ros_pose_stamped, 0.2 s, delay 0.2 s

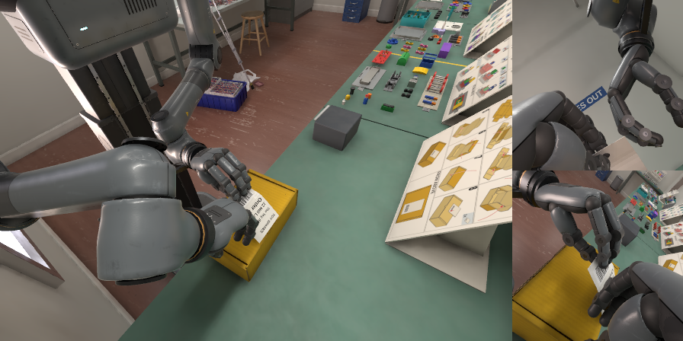R 478 -154 944, 0 -2 -100, -7 100 -2, 25, tips 17 26 124, 25 67 124, 6 68 125, -14 68 121. L 434 -68 956, 88 -7 -46, -46 2 -89, 0, tips 17 -41 122, 24 -53 124, 6 -53 125, -13 -49 120. Base. Camera 664 -266 1347, -45 51 -73, 80 60 -6
right_pose: {position: {x: 0.4781, y: -0.1544, z: 0.9437}, orientation: {x: -0.034, y: 0.999, z: -0.010, w: 0.001}}
right_gripper: {position: 0.0254}
right_thumb: {thumb_x: 0.0167, thumb_y: 0.0255, thumb_z: 0.1240}
right_index: {index_x: 0.0254, index_y: 0.0673, index_z: 0.1241}
right_middle: {middle_x: 0.0056, middle_y: 0.0676, middle_z: 0.1249}
right_ring: {ring_x: -0.0144, ring_y: 0.0676, ring_z: 0.1213}
left_pose: {position: {x: 0.4335, y: -0.0684, z: 0.9562}, orientation: {x: -0.584, y: 0.625, z: -0.383, w: 0.348}}
left_gripper: {position: 0.0000}
left_thumb: {thumb_x: 0.0169, thumb_y: -0.0408, thumb_z: 0.1223}
left_index: {index_x: 0.0240, index_y: -0.0527, index_z: 0.1241}
left_middle: {middle_x: 0.0056, middle_y: -0.0533, middle_z: 0.1245}
left_ring: {ring_x: -0.0128, ring_y: -0.0493, ring_z: 0.1198}
base: {forward: 0.0000, left: 0.0000, turn_left: 0.000}

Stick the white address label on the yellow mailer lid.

right_pose: {position: {x: 0.4776, y: -0.1535, z: 0.9441}, orientation: {x: -0.034, y: 0.999, z: -0.010, w: 0.001}}
right_thumb: {thumb_x: 0.0166, thumb_y: 0.0257, thumb_z: 0.1240}
right_index: {index_x: 0.0252, index_y: 0.0675, index_z: 0.1241}
right_middle: {middle_x: 0.0056, middle_y: 0.0677, middle_z: 0.1250}
right_ring: {ring_x: -0.0146, ring_y: 0.0678, ring_z: 0.1214}
left_pose: {position: {x: 0.4310, y: -0.0675, z: 0.9536}, orientation: {x: -0.584, y: 0.626, z: -0.384, w: 0.346}}
left_gripper: {position: 0.0001}
left_thumb: {thumb_x: 0.0190, thumb_y: -0.0516, thumb_z: 0.1184}
left_index: {index_x: 0.0232, index_y: -0.0446, index_z: 0.1208}
left_middle: {middle_x: 0.0056, middle_y: -0.0493, middle_z: 0.1227}
left_ring: {ring_x: -0.0131, ring_y: -0.0494, ring_z: 0.1195}
